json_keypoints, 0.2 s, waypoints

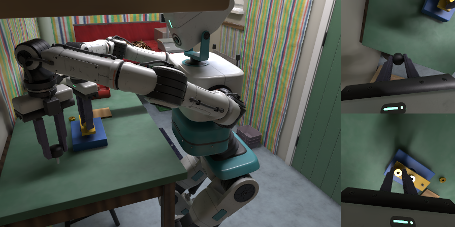R 483 29 87, 0 0 -100, 49 -87 0, 26. L 559 261 145, 1 -1 -100, -83 -55 0, 35. Base. Camera 429 913 561, -25 -85 -46, -96 27 1
{"right": {"points": [483.1, 29.1, 207.3, 471.4, 49.4, 87.4, 493.9, 9.0, 87.3]}, "left": {"points": [558.2, 261.6, 264.9, 536.1, 245.9, 144.9, 581.7, 276.0, 145.0]}, "base": [0.0, 0.0, 0.000]}

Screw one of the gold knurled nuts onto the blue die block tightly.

{"right": {"points": [483.0, 29.0, 203.2, 474.0, 44.8, 83.3, 491.3, 13.7, 83.2]}, "left": {"points": [557.9, 261.5, 265.7, 540.3, 248.7, 145.7, 576.8, 272.9, 145.7]}, "base": [0.1, 0.0, 0.000]}
